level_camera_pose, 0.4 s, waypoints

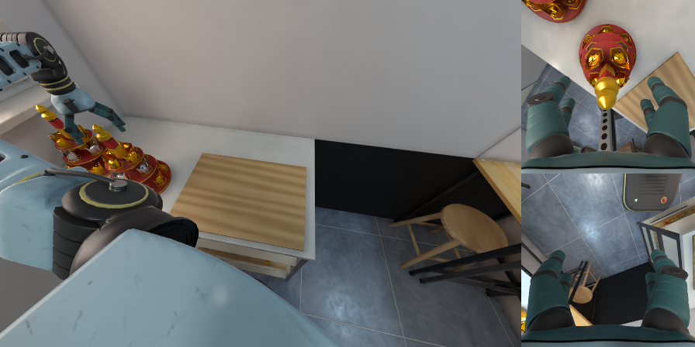R 444 334 -90, 0 100 1, -81 0 59, 112, tips 19 -66 131, 19 66 131, -19 66 131, -19 -66 131. L -517 358 454, 0 100 0, 85 0 52, 104, tips 19 61 132, 19 -59 132, -19 -59 132, -19 58 132. Base. Head 36 52. Camera 1396, 0 79 62, 100 0 0
R611584227500600501419500559112t500500500i500500500m500500500r500500500 L371590363500600500585500552104t500500500i500500500m500500500r500500500 B500500500 E500500

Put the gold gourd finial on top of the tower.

L387573361500600500585500553112t500505500i500493499m500493499r500508499
